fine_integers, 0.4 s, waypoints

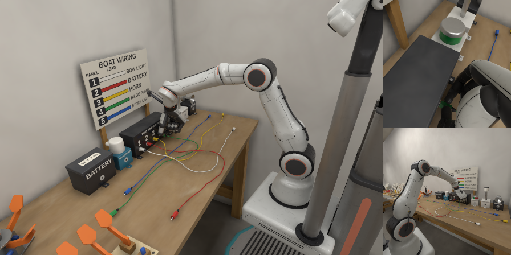R 716 90 850, 19 38 -91, 20 -92 -35, 0, tips 24 51 155, 26 79 157, 9 64 88, -14 61 79, -31 59 72. Base. Camera -109 814 1459, 58 -67 -46, -77 -64 -3
71591,8964,84979,-27393,-2242,-3138,0,2375,5127,15486,2584,7853,15720,916,6400,8843,-1439,6120,7896,-3143,5937,7186,0,0,0

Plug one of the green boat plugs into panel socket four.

72060,9165,85071,-27500,-1842,-3231,81,2781,7485,14183,3094,5605,14220,912,6322,8961,-1439,6139,7943,-3067,5971,7173,3,-92,-1
